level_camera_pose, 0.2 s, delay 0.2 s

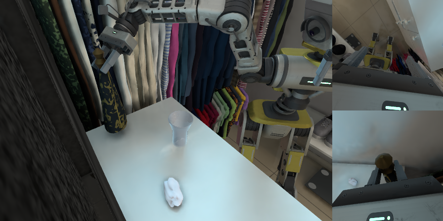R -203 280 545, -53 58 -62, -76 0 65, 35. L 462 288 449, 0 100 0, -98 0 19, 110. Camera 559, -1 64 77, 100 2 0
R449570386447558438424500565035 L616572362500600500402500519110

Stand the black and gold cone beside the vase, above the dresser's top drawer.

R449569386447558438424500565001
